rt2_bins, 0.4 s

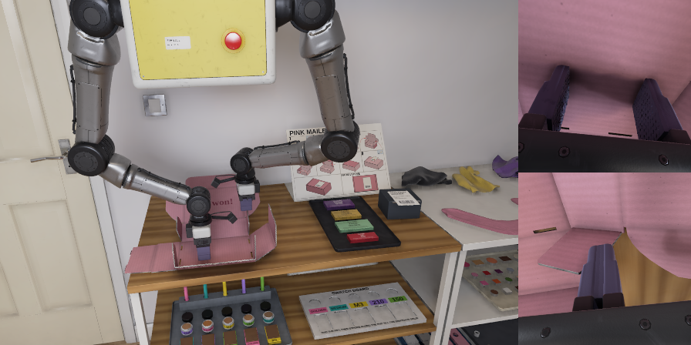R 274 -62 94, 6 1 -100, 99 13 6, 0. L 139 76 15, 0 0 -100, -99 -13 0, 63. Base. Camera -875 -98 677, 93 -1 -37, -2 -100 -3

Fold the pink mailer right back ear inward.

0 85 122 129 134 86 127 254 128 128 128 128 128 128 83 128 128 128
